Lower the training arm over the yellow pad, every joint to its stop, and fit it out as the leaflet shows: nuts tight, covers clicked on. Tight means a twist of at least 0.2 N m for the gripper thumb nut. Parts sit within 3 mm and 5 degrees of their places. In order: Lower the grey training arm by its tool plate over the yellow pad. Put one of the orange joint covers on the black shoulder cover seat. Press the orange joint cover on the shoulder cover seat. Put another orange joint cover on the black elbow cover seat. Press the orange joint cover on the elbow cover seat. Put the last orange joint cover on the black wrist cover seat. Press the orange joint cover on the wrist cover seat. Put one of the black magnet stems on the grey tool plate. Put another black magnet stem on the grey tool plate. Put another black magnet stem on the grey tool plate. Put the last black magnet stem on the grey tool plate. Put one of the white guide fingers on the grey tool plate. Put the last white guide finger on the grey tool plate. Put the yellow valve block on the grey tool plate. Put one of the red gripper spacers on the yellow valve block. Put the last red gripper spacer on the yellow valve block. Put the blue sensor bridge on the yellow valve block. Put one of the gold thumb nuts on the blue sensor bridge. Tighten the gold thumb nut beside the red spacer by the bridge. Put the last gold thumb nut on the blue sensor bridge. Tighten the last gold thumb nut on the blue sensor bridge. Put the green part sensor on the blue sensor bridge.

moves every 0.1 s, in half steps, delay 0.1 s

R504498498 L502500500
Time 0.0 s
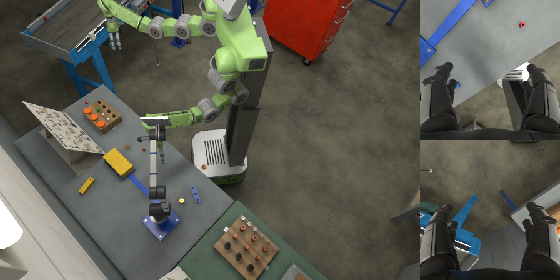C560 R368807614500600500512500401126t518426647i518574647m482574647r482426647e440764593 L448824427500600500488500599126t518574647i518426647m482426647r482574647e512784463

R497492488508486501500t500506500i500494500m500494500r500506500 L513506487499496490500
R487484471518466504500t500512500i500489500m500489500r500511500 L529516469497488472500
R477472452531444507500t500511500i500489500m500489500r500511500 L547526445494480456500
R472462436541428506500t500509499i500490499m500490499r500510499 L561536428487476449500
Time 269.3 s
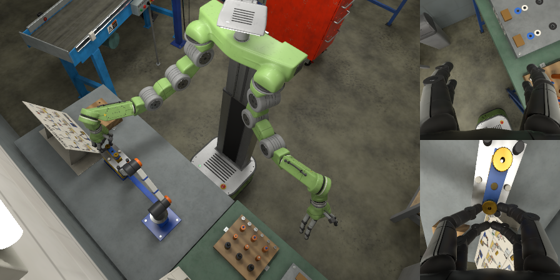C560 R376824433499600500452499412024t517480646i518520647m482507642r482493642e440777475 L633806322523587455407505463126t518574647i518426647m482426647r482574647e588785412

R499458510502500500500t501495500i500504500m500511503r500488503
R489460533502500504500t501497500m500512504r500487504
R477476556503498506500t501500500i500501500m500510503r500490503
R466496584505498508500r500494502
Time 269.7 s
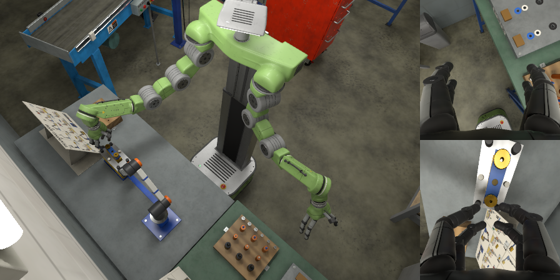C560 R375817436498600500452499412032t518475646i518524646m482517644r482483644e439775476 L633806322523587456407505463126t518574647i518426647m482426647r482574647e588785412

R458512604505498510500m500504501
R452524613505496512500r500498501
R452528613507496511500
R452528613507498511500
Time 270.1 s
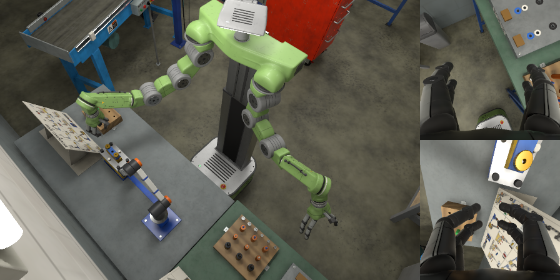C560 R366819456491600503454499411031t519476646i518524646m482523646r482477646e438781485 L633806322523587455407505463126t518574647i518426647m482426647r482574647e588785412

R452530611507498513500
R452530611507496513500
R454530611505496512500
R454528611505498514500
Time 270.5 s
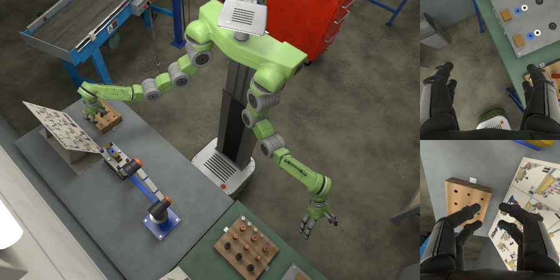C560 R355825480482598508457499410031t519476646i518524646m482523646r482476647e437786496 L633806322523587455407505463126t518574647i518426647m482426647r482574647e588785412

R454530609507498513500
R456538603507496513500
R461546592505496512500
R474550565505498510500
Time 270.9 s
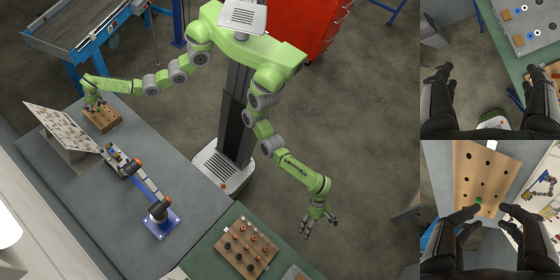C560 R344833504474596512459500409031t519477646i518524646m482523646r482476647e436788506 L633806322523587455407505463126t518574647i518426647m482426647r482574647e588785412

R485546536503500508500
R495534513503500506500
R500516502
hold
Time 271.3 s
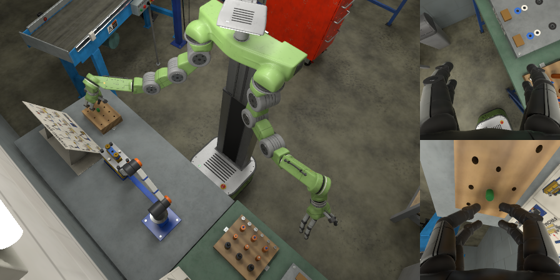C560 R340842513469594514460500409031t519477646i518524646m482523646r482476647e436789510 L633806322523587455407505463126t518574647i518426647m482426647r482574647e588785412

hold
hold
hold
hold
hold
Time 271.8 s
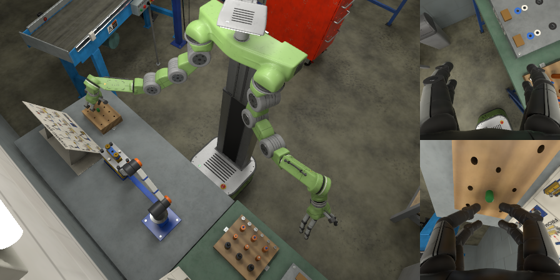C560 R340843513469594514460500409031t519477646i518524646m482523646r482476647e436790510 L633806322523587455407505463126t518574647i518426647m482426647r482574647e588785412

R504500500
hold
hold
hold
R500508504i500498500m500498500r500503499
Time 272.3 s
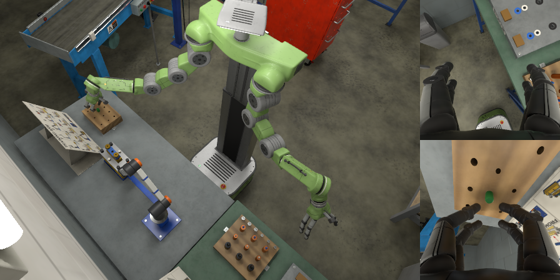C560 R340843513469594514460500409031t519477646i518524646m482523646r482476647e437790510 L633806322523587455407505463126t518574647i518426647m482426647r482574647e588785412

R498518504t500505499i500492498m500492498r500509497
R498524504t500501500i500498500m500498500r500503499
R500524502t500505499i500492498m500492498r500508498
R502520502t500498501i500503501m500504501r500496502
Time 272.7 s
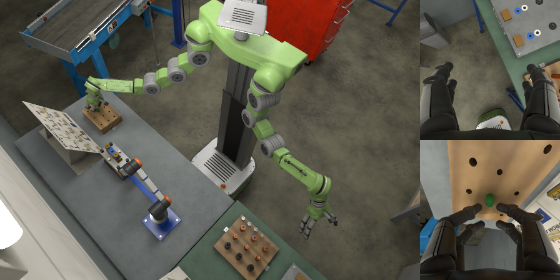C560 R340847513469594514460500409024t519479646i518519645m482519645r482482645e436790510 L633806322523587455407505463126t518574647i518426647m482426647r482574647e588785412

R502510500r500495502
R502504500
hold
Rr500499500
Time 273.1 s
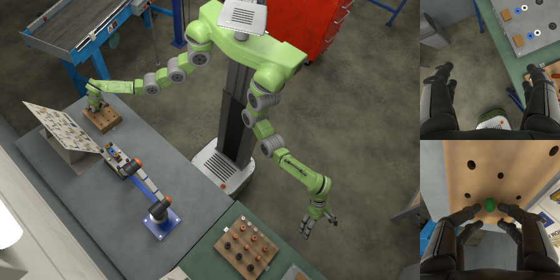C560 R340850513469594514460500409028t519478646i518521646m482522646r482479647e436790510 L633806322523587455407505463126t518574647i518426647m482426647r482574647e588785412

hold
Rt500503500i500498500m500498500r500503500
R500498502498498500500t500505500i500496500m500496500r500505500
R500500502t500505500i500496500r500505500
Rt500505500i500496500m500496500r500505500
Rt500505500i500496500m500496500r500505500
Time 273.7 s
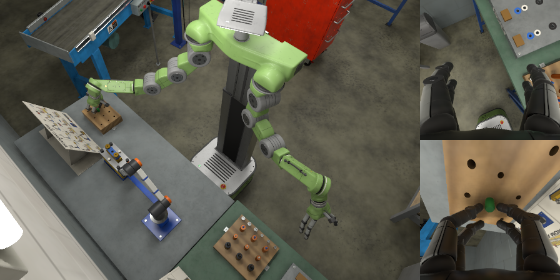C560 R340850513469594513460499408021t519482647i518519646m482520646r482482647e436790510 L633806322523587455407505463126t518574647i518426647m482426647r482574647e588785412

Rt500505500i500496500m500496500r500505500
Rt500502500i500495500m500496500r500506500
Rt500499500i500501500m500496500
Ri500501500m500496501
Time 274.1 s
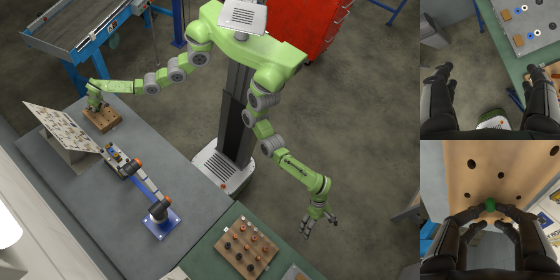C560 R340850513469594513460499408015t519485647i518516647m482515646r482487647e436790510 L633806322523587455407505463126t518574647i518426647m482426647r482574647e588785412

Rm500496500
Rt500506498i500493498m500496498r500506498
Rt500512496i500484494m500488494r500514494
R502496502t500517493i500476489m500482490r500521489
